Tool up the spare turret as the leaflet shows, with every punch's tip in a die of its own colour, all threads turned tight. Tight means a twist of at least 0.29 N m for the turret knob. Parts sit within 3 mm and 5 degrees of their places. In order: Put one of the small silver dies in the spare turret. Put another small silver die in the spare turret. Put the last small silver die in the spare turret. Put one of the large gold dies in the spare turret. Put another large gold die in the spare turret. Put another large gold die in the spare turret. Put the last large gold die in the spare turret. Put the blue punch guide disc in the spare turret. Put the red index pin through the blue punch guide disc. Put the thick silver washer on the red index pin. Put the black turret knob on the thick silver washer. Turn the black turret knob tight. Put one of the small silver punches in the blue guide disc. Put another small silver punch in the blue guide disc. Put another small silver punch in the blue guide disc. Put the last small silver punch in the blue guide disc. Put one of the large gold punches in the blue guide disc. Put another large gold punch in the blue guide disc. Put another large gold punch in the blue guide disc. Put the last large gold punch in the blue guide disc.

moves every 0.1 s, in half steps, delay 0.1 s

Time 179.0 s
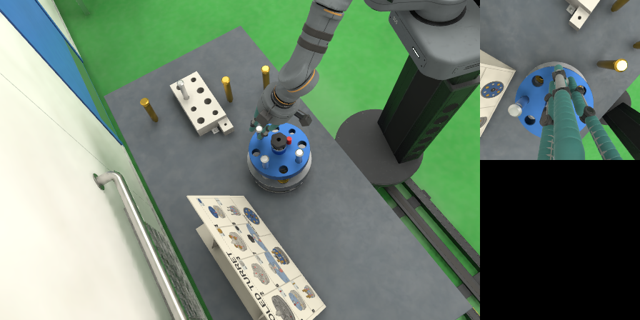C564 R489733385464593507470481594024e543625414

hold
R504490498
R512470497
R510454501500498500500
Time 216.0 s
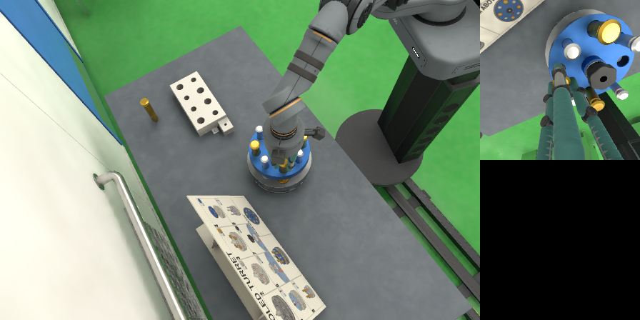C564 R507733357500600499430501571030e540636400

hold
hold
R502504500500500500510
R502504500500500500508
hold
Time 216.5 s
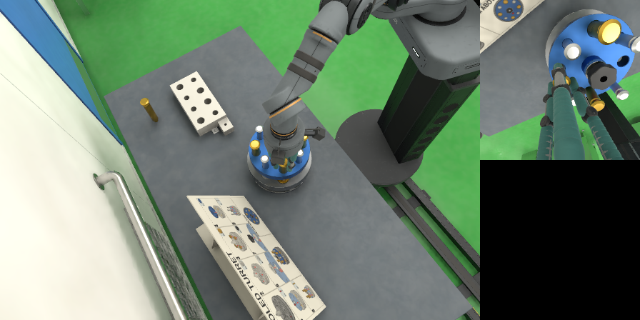C564 R507733357500600500430501571033e540636400

hold
R500488502
R498466502
R493448508500494500500
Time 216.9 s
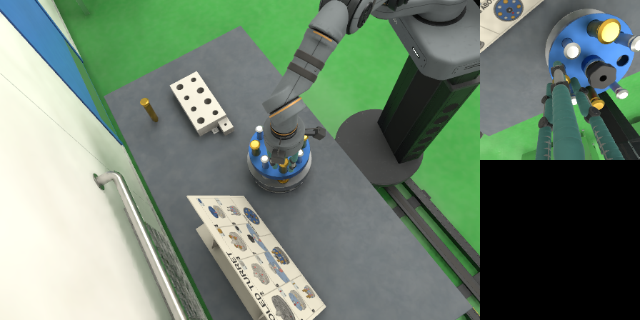C564 R507732357500600500430501571038e540636400

R487440519502484500500
R473444538502476500518
R462452554500470500500
R453462567500468498500
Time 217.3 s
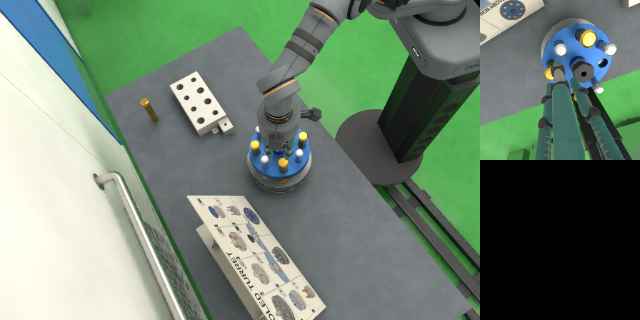C564 R503720362500600500421500561042e540630404

R451468571500466498500
R453474567500466500500
R456478565502468500500
R456480565502470500500
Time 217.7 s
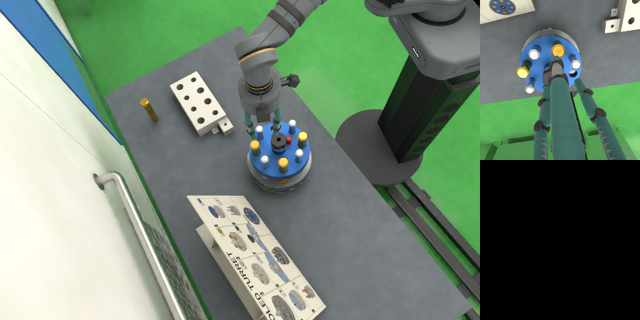C564 R493713377500600499408501539056e536626415

R454482565500470500500
R458490559500472500500
R469500546502478500500
R480504527502486500500
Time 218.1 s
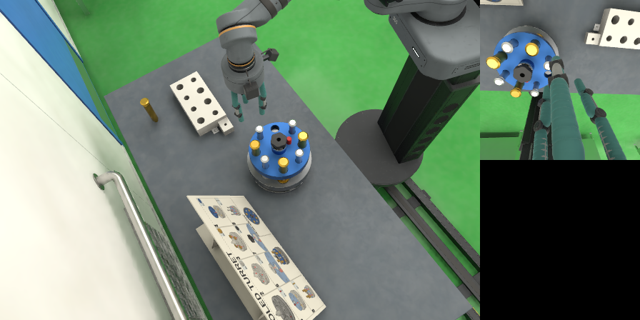C564 R484710390500600499402501519056e531625423

hold
hold
hold
hold
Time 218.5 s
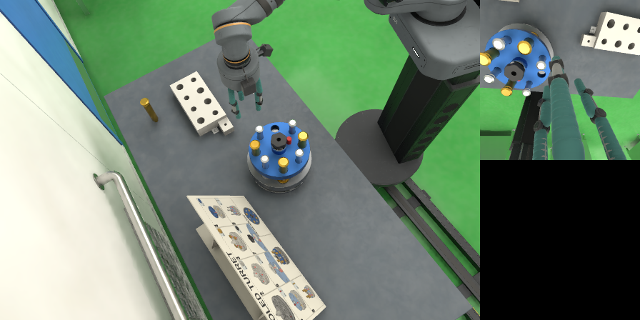C564 R482710393500600500401500514056e530626424

R500502500500500502500
R494504500498498502500
R484508501498494504500
R472514500497490508500
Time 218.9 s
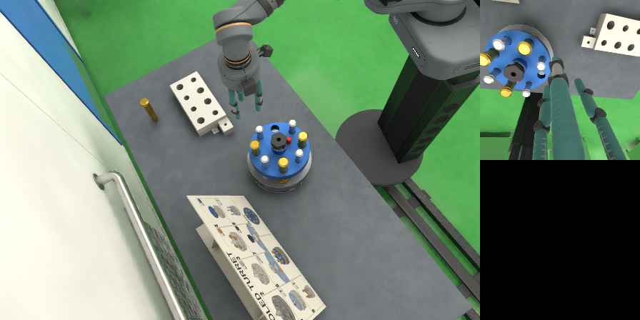C564 R481711392499600499401499513056e530626425

R460520499495486512500
R450524499495482514500
R440528500495478518500e486514505
R430532499495476522500e486510503
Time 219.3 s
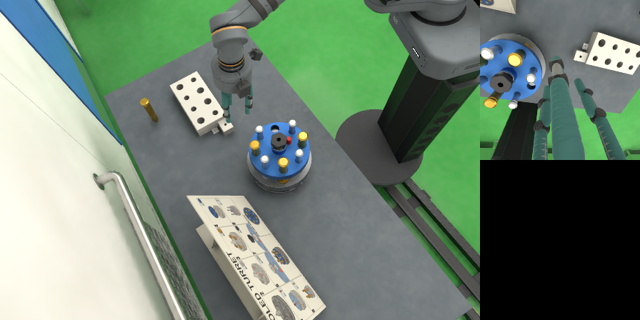C564 R472716392491600496400491502056e528629425

R422534499494474526500e485512507
R416532502494472530500e481516511
R407530506496470534500e483518515
R403526508498470536500e483520515
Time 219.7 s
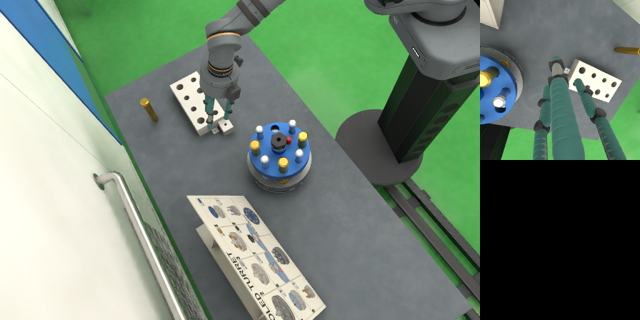C564 R457722392477597490404475485056e524633427

R403522512499470540500e479522517
R403518516501470542500e481520517
R402512524505472544500e479524517
R406506528509474547500e481526519
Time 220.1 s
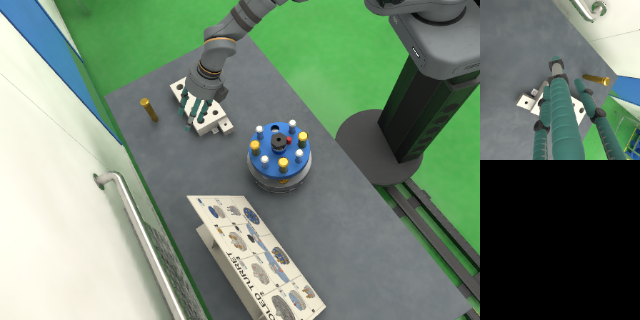C564 R434728396452585481423448463056e519638430

R412498534511476549500e481526521
R419492543515478549500
R427488547519482547500
R437484550521484547500e485526519
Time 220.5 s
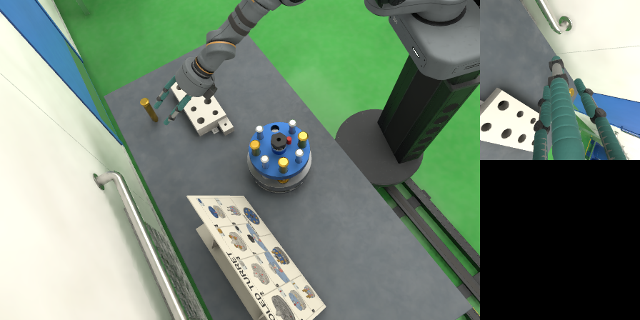C564 R415727404429567478452431446056e515644434

R444480552523488546500e486528523
R454478561525492542500
R464476556525494540500
R475476548526496538500
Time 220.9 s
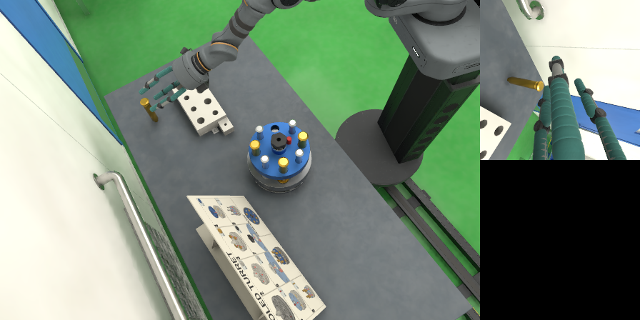C564 R404723415413545481480431430056e512650438

R483478545526498532500
R487478543524498528500
R491480540520500525500
R496486532517500519500
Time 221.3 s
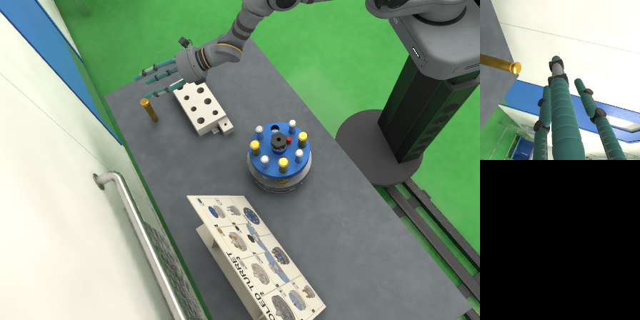C564 R400718425405527485496442418056e510654442

R499490522515500515500
R499490516511500511500
R501494510506500506500
hold
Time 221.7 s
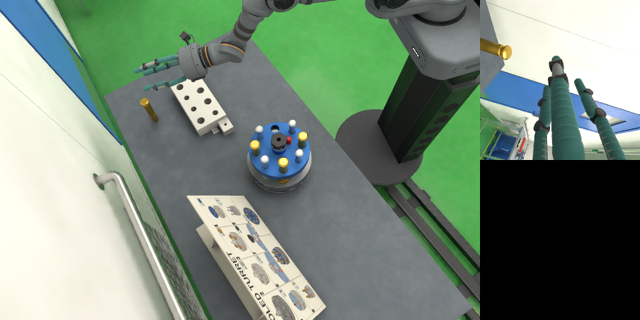C564 R400716429403519487502450413056e509657444

hold
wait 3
R500502500
R500512500e500514498
R500526500e500528498
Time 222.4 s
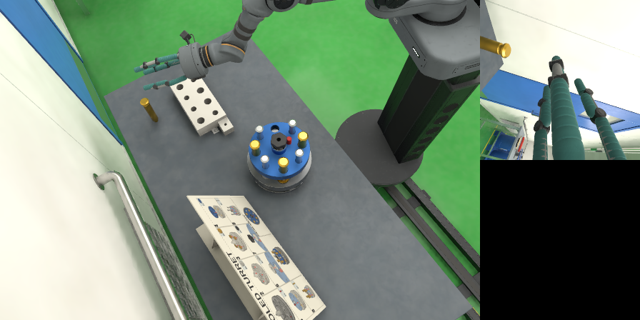C564 R400716430402518488502451413056e509657444

R500538498e500540498
R498546500e498548500
R500556502e498556500
R500552502e498552500
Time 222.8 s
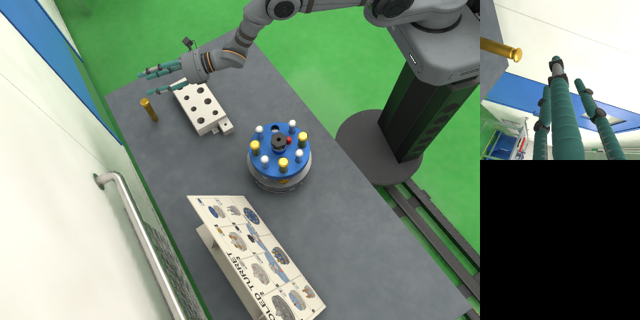C564 R400724430402518488502451413056e509665444

R500544500e500544500
R500542498e500544500
R500544498e500546500
R500542500e500544500
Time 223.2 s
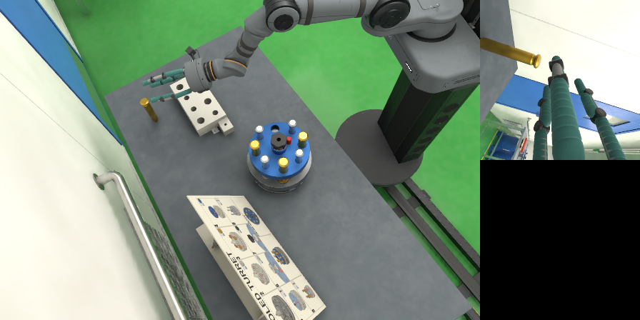C564 R400734430402518488502451413056e509676444

R500544502e500544500
R500544500e500544500
R500536498e500538500
R500524500e502526500
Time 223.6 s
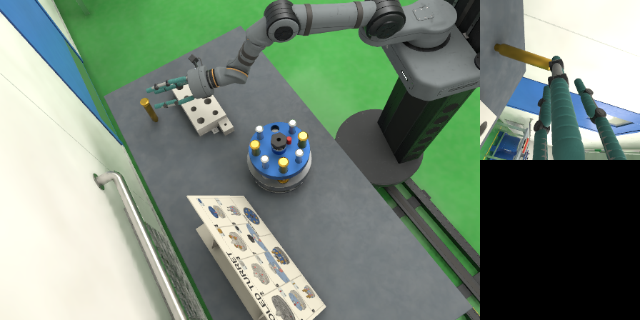C564 R400744430402518488502451413056e509685444

Re500512500
R500500500
hold
hold
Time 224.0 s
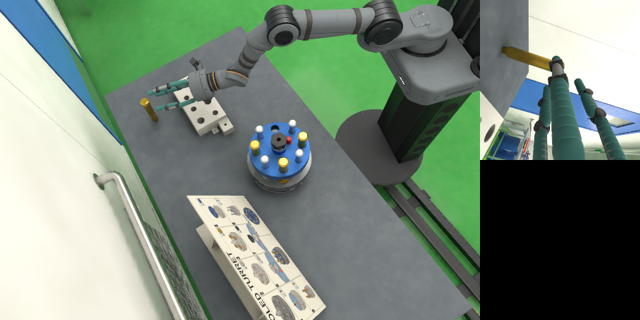C564 R400747430402517488502451413056e509688444

hold
R488502497
R476504494
R468506494
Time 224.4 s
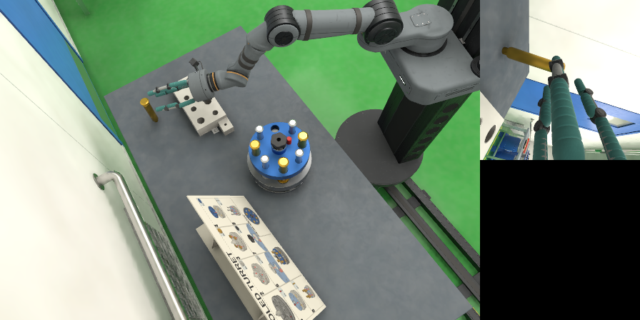C564 R399747430402518488502451413056e509689443

R466506494
R466506496
R468506498500502500490
R474506498
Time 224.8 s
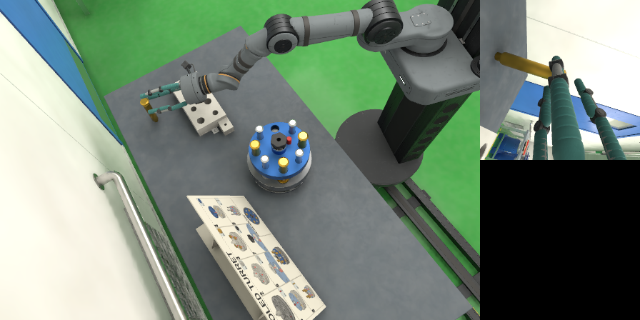C564 R393748428402518487502451413056e508697443

R480504497
hold
R498500502
hold
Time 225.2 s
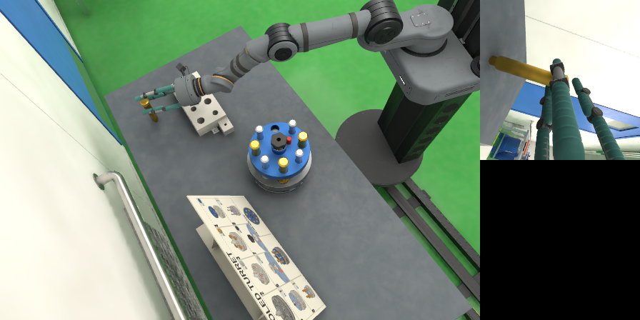C564 R388749428402518488501450413046e509704443

R500500500500500500476
hold
hold
hold
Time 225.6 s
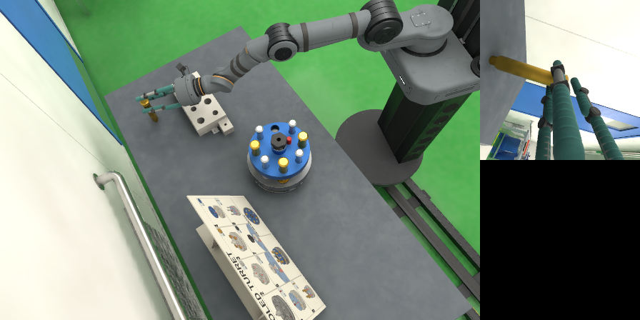C564 R388749428402518488501450413036e509704443

hold
hold
hold
hold
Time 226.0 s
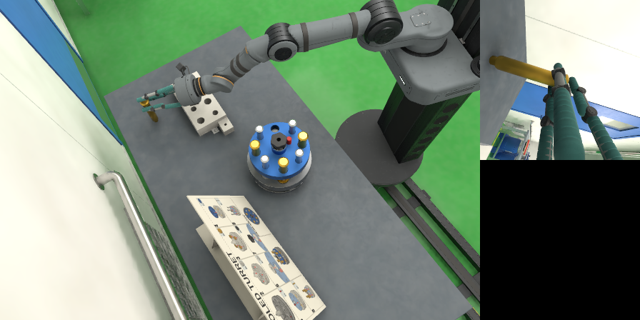C564 R388749428402518488501450413030e509704443

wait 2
R500484500
R502468500
R512446499500496502500
R526438498500492502500
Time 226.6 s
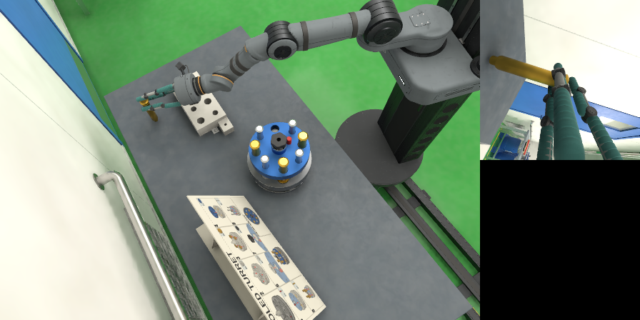C564 R388747428402518488501450413030e508700443

R540432497500482502500
R553432491500474502500
R567432490500470502500
R577434487502466502500
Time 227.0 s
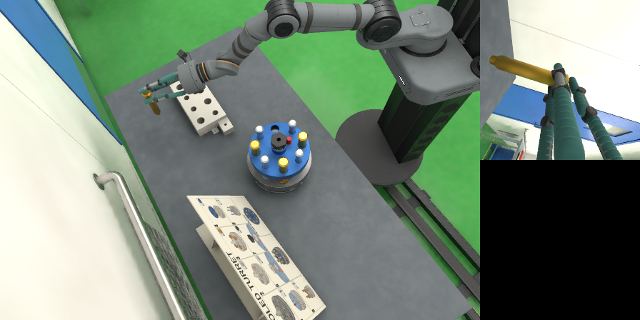C564 R396734427404518477511450414030e510681448

R583440485502466502500
R587446486500466500500
R589452484500464502500
R591454484500464502500e534454554
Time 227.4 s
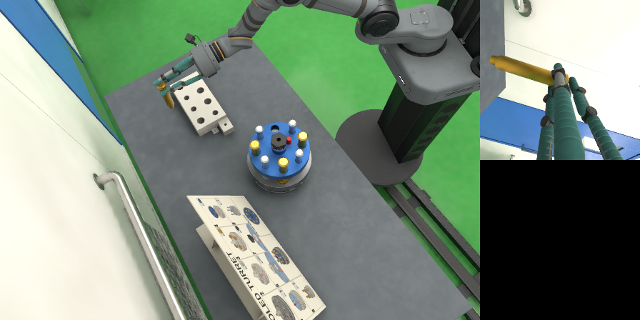C564 R412723424411518458529451418030e517664458

R593458482500466502500e535460550
R595462482500466502500e533462542
R598466480498464502500
R596468478498464500500
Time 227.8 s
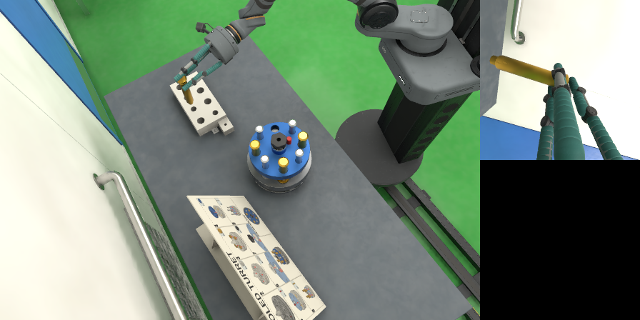C564 R431714421424518438548451427030e525654468

R598472476500466500500
R600474475500466502500
R600478473500466502500
R598484470500466500500
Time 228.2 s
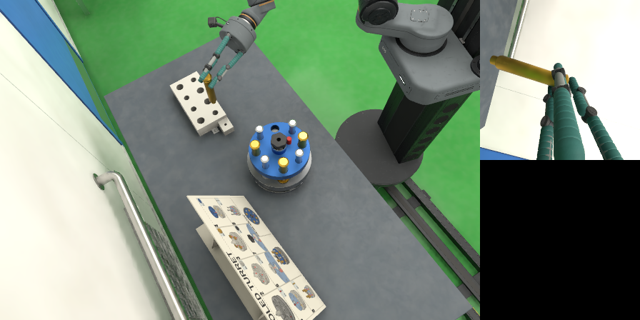C564 R455707416444518419566451443030e531647474

R598488466498466500500
R599492464498466502500
R597500460500464502500
R593506456500466500500
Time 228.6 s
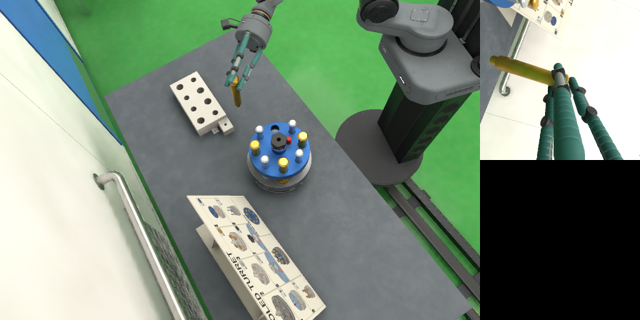C564 R476705409465518408578451461030e536644475

R585512454500468500500
R575516451498470500500
R557520456498476500500
R543522461500482500500
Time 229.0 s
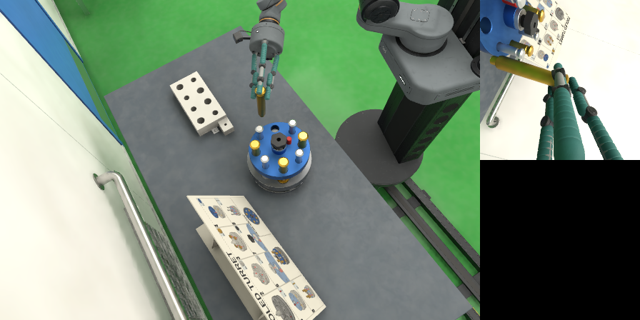C564 R492707401485518403584451478030e534645472

R530520468
R522516475
R511508487
hold
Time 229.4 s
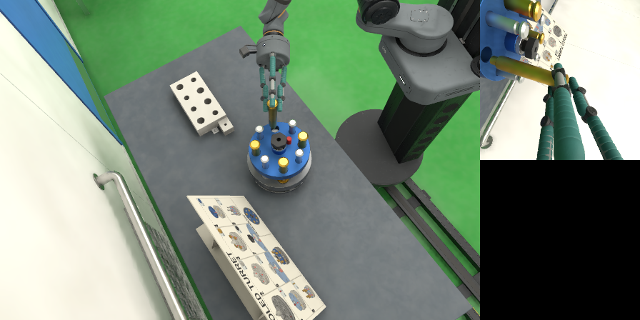C564 R501712392495518402586451487030e532647467

hold
hold
hold
hold
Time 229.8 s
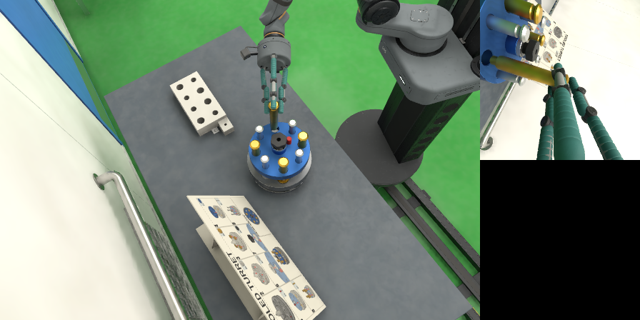C564 R501713392495518402586451487030e531647467

R502500502
R502504502500498500500
R502506502
R502508502502500498500
R502510500
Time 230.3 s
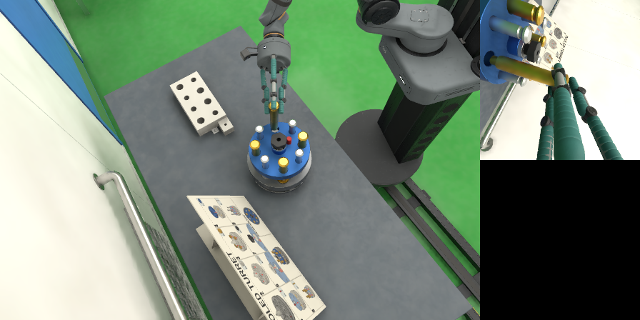C564 R501714392496518402586451487030e531648467

R502510500
hold
hold
hold
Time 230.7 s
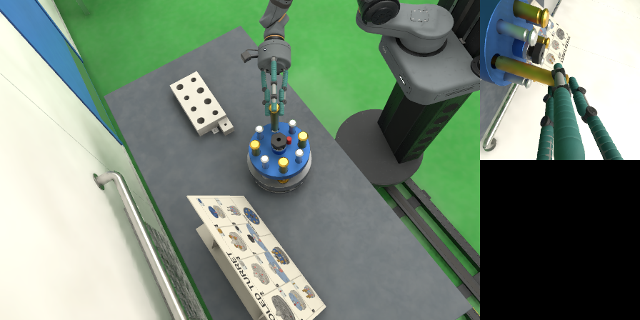C564 R502716392496519402586450487030e530649467

R502498500
hold
R500502500
R500504502
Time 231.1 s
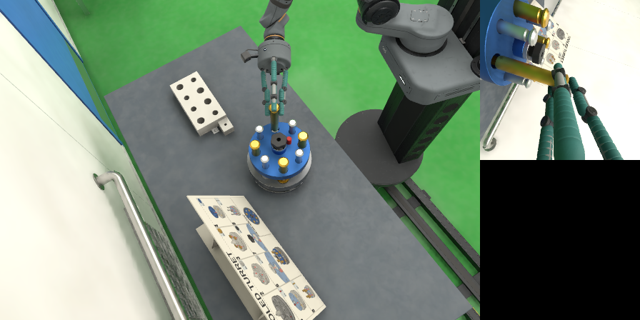C564 R502716392496519402586450487030e530649467

R500508502
R500512502
R502516500
R502518500
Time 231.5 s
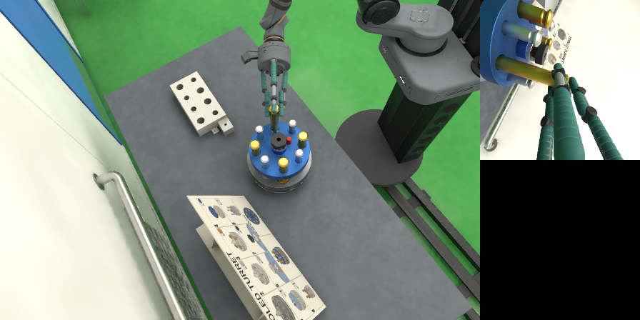C564 R501718392496519402586450487030e528651467

R502522500
R500526500
R500528502
R500526502
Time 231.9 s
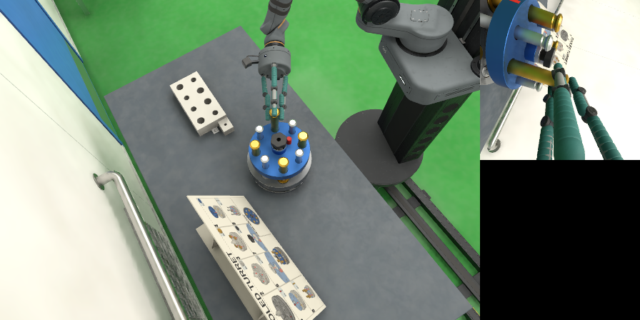C564 R502724392496519402586450487030e525655466

R502524502
R502522500
R500518500
R500514500
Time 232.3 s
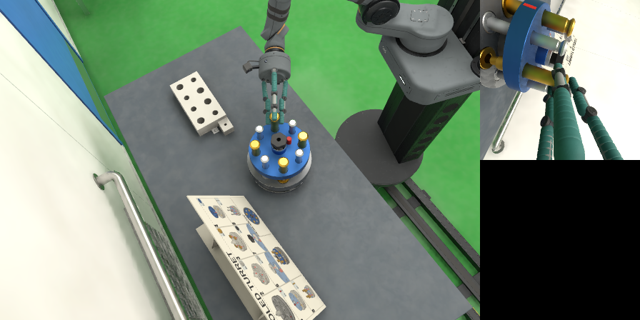C564 R502729392496519402586450487030e522659466

hold
hold
R502498500
hold
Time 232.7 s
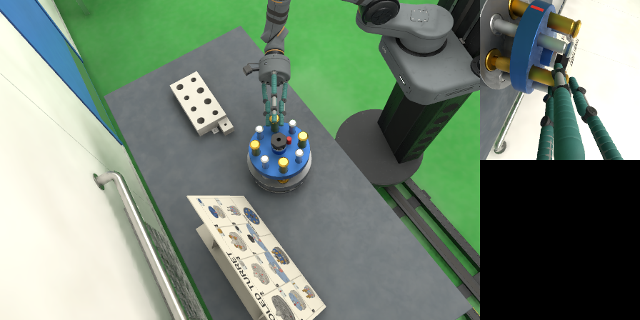C564 R501731392496519402586450487030e521661466

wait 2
R500500502
R500504502
R500508502
R500508500
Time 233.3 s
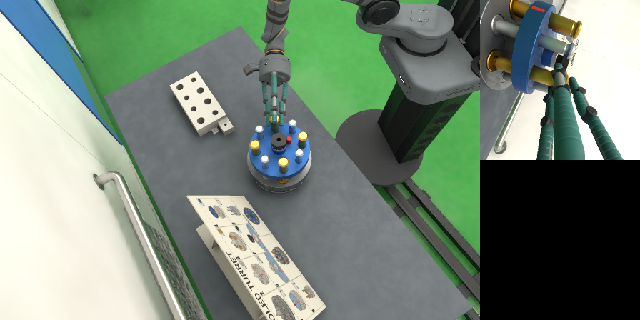C564 R502732392496519402586450487030e520661466

R502504500
hold
hold
hold
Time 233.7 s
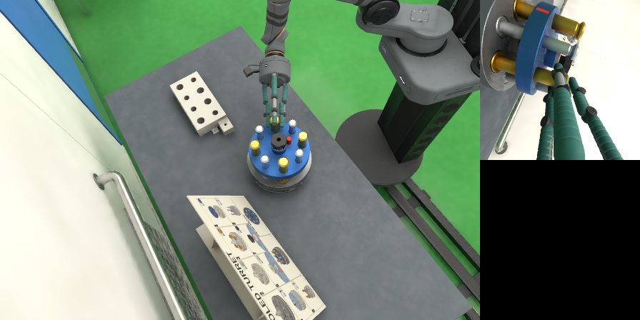C564 R502733392496519402586450487030e520663466

R500500500500500500514
hold
hold
hold
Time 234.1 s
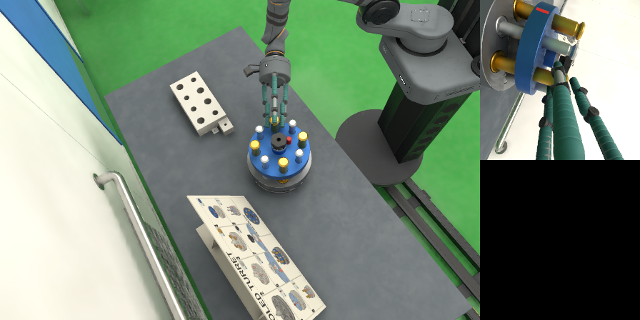C564 R502733392496519402586451487040e520662466

hold
hold
R501498510
R500494526
R499486546
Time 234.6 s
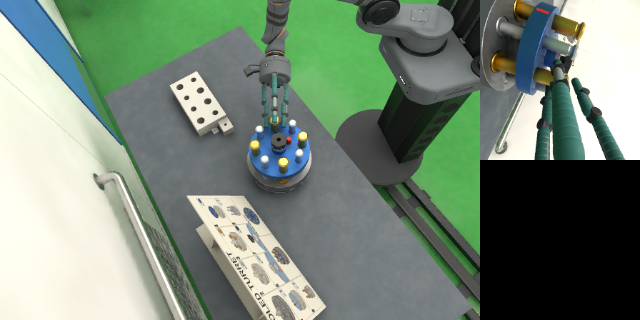C564 R502733392496519402586450487044e520662467

R498476560
R494466566500500500516
R490458563
R486452555
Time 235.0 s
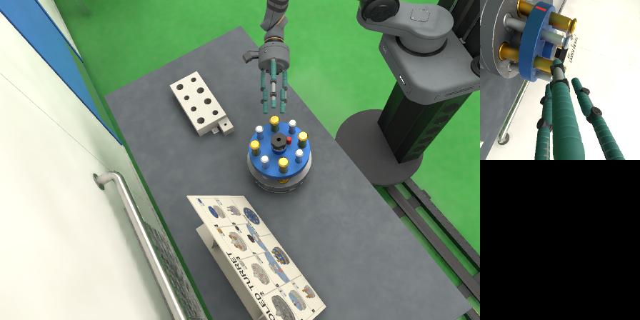C564 R501729404495519402586450486044e523659476

R481448549
R481450539
R484456527
R489470515
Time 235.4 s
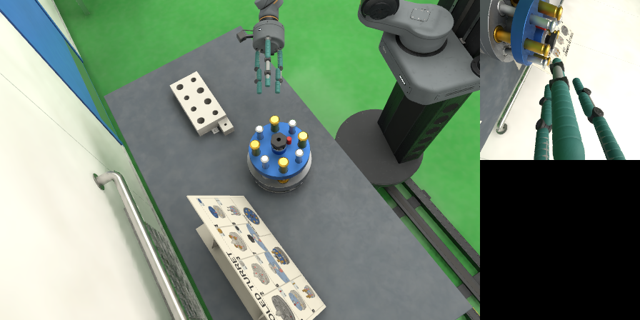C564 R497718415496520402586450486052e530652484

R494488506
R498498502
hold
hold
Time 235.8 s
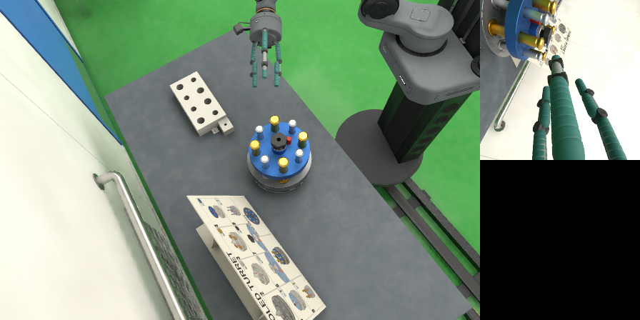C564 R496714417496520402586450486060e531651485

hold
hold
hold
hold
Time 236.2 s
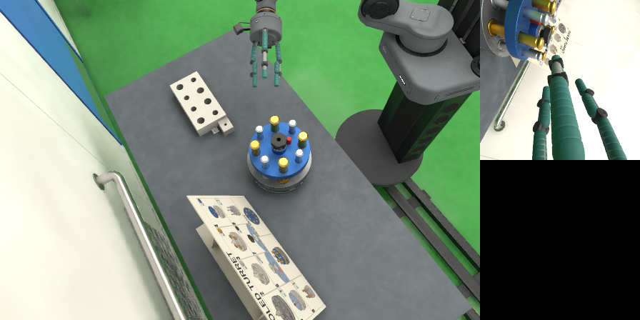C564 R496714417496519402586450486060e531651485

hold
hold
hold
hold
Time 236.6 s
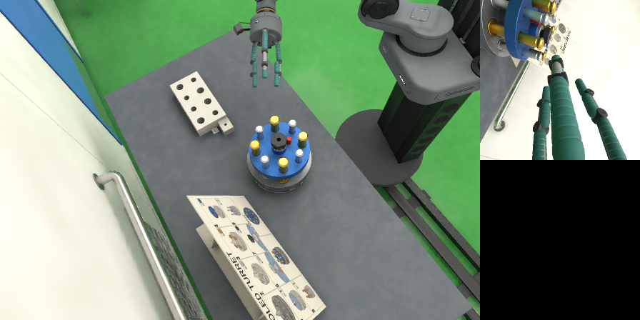C564 R496714417496519402586450486060e531651485

done
